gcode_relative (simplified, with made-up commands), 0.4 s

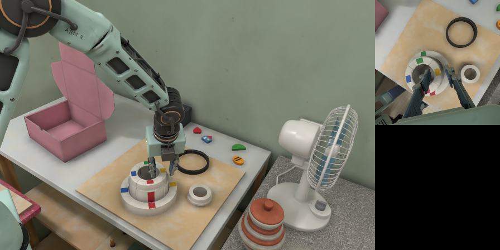R 480 46 109, 14 29 -95, 91 -41 1, 43. Camera 98 -525 711, 53 65 -54, 79 -61 5

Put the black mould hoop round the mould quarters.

G91 G1 X2.5 Y-1.1 Z19.2 A0.0 B0.0 C-0.2 S83.0
